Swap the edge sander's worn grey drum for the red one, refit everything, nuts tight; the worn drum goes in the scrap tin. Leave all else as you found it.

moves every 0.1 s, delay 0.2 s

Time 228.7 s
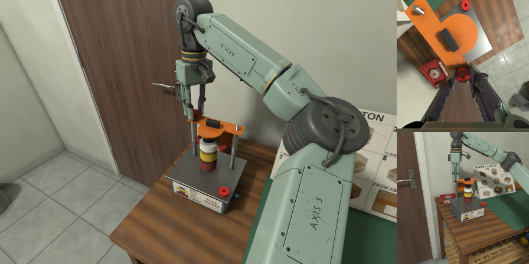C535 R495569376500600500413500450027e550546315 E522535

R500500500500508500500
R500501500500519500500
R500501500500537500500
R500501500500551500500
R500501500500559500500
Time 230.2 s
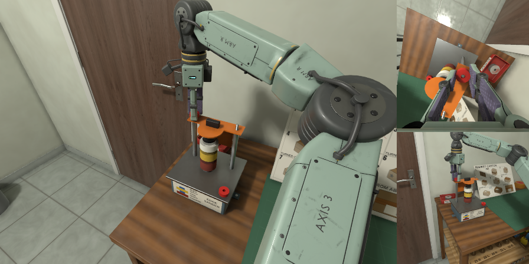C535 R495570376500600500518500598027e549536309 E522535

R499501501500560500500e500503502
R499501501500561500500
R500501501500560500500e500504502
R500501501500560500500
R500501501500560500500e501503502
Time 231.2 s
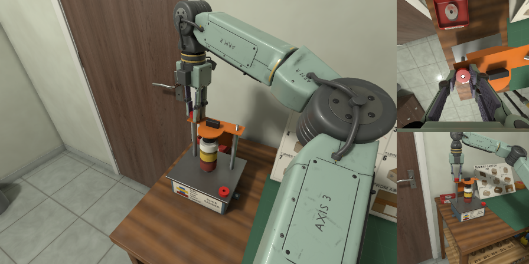C535 R495570376500600500567500425027e549537310 E522535

R501501501500559500500
R501501500500549500500
R501501500500538500500
R500501500500521500500
R500501500500507500500
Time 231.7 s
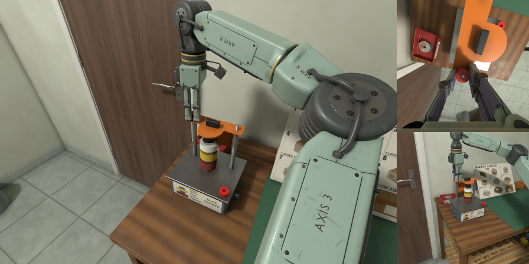C535 R495570376500600500468500405027e549534308 E522535

hold
hold
R500500500500491500511
R500500500500481500500
R500500500500464500500
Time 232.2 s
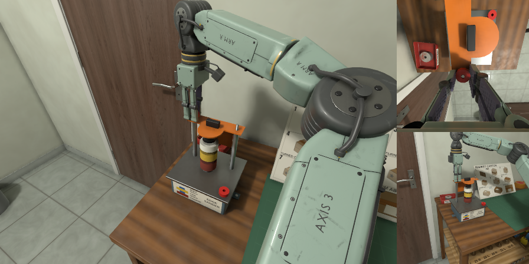C535 R495570376500600500451500413027e548532307 E522535

R500500500500450500500e503515509
R500500501500444500500
R500500500500443500500
R500500500500443500500
R499500500500442500500
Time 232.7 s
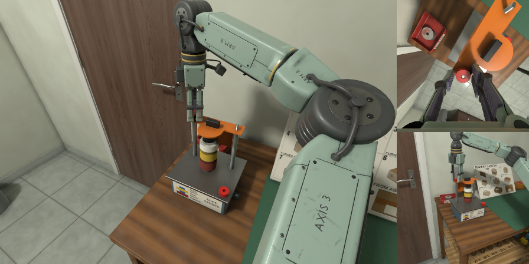C535 R495570376500600500519500402038e549538310 E522535

R500500500500443500500
R500500499500443500500
R500500499500443500500
R500500500500442500500e500504502
R500500500500443500500
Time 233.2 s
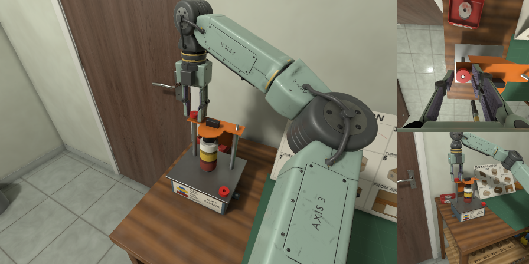C535 R495570376500600500595500468038e550544314 E522535

R500500500500442500500
R499501500500442500500e500498499
R500500500500443500500
R500499499500442500500e500500500
R500500500500443500500e501498498
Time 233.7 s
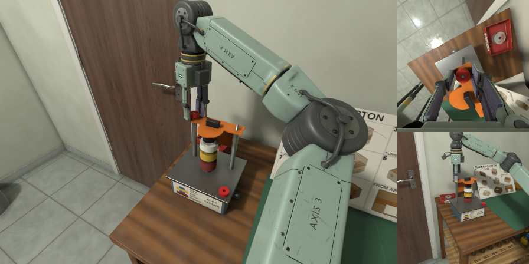C535 R494571376500600499574500567038e550546315 E522535

R500501500500443500500
R501500500500442500500e501499499
R501500501500443500500e500497498
R500500500500444500500
R500500500500442500500e500500500
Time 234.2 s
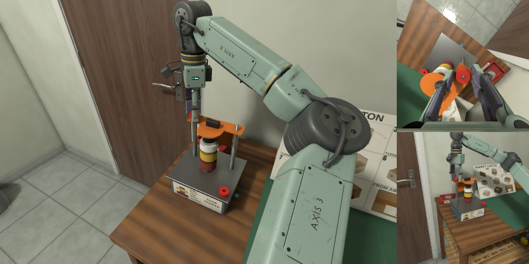C535 R495571376500600500476500597038e550546315 E522535

R500500500500447500486e500497499
R501500500500474500500
R500500500500505500500
R500500500500533500500
R500500500500550500500
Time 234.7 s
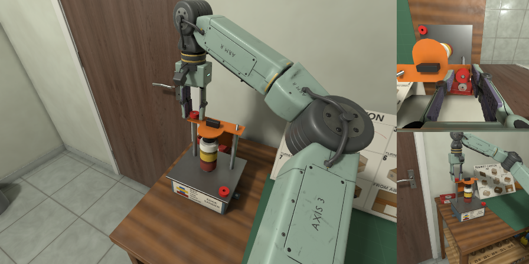C535 R495570376500600500411500545034e550545314 E522535

R500500500500558500500
R499500500500558500500
R499500500500559500500
R499500500500559500500
R499499500500558500500e499494497
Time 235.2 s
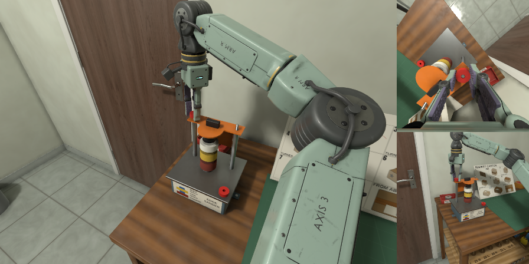C535 R495570376500600500475500597027e550540312 E522535

R499499500500559500500
R499500501500558500500e500500499
R499500501500557500500e499500500
R500500501500558500500e500502501
R500500501501559500500e500500500
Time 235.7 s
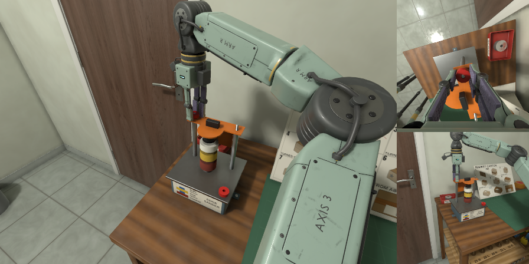C535 R495571376500600500574500567027e549536310 E522535

R500500501501559500500e500499500
R500500501500558500500e499499500
R500500501500558500500e499500501
R500500501500559500500e500501501
R500500501500558500500e500501501
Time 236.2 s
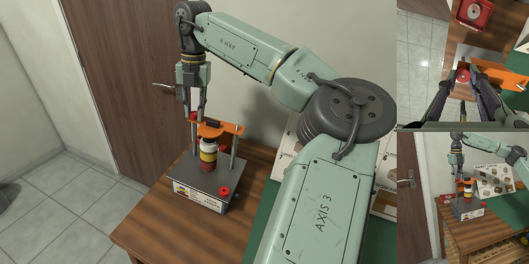C535 R494571376500600500594500466027e549536309 E522535

R501500501500559500500e500501501
R501500501500558500500e499497499
R501499500500558500500e500500500
R501499500500558499500
R501499500500555500500
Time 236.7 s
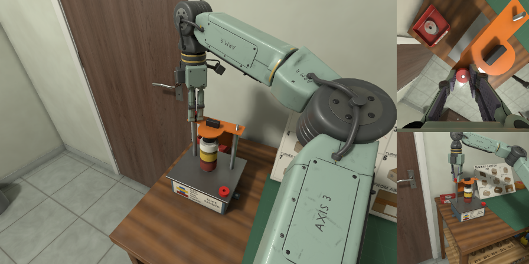C535 R495571376500600500513500401027e549536309 E522535

R501499500500534500500
R500499500500513500500
hold
hold
R500499500500491500511
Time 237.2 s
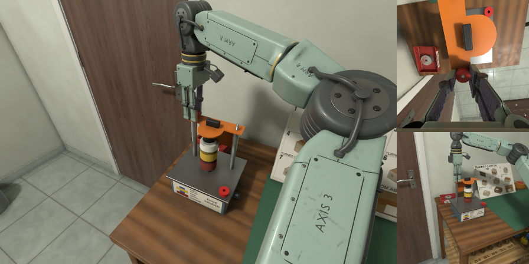C535 R495570376500600500443500418027e549533308 E522535

R500499500500480500500e502508505
R500500500500464500500
R500501500500450500500
R500501500500444499500
R500500500500442500500
